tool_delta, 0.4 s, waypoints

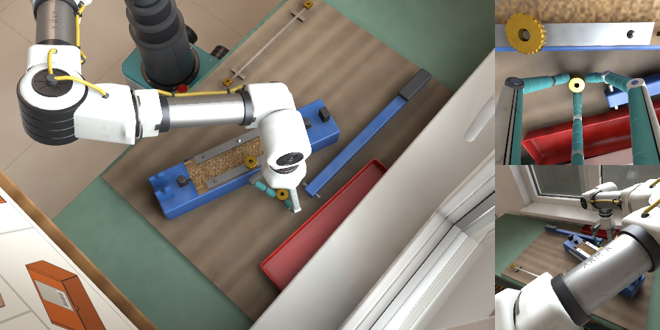R 25 1111 359, 0 100 0, 100 0 -9, 28, tips 0 -21 199, 17 10 199, -17 10 199. Base. Camera 1136, -4 93 36, 100 5 0

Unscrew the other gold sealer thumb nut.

R501500490500500500510t500495500i504503500m496503500 B500500500
